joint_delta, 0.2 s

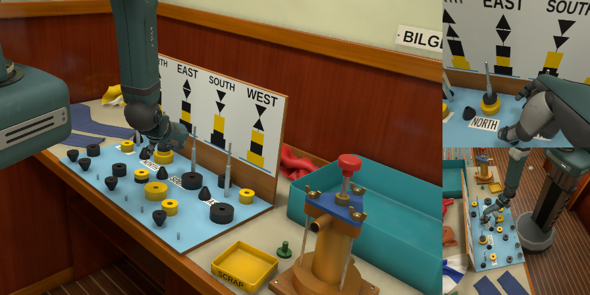R joints -4 72 101 -43 49, 640 78 909, 32 48 -82, 84 -55 0, 43, tips 15 7 124, 15 86 125, 7 44 74. Torso joints 868. Camera -267 -483 1400, 83 37 -41, 43 -90 6

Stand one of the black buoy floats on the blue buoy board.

R527497576428502501t500500500i500500500m500500500
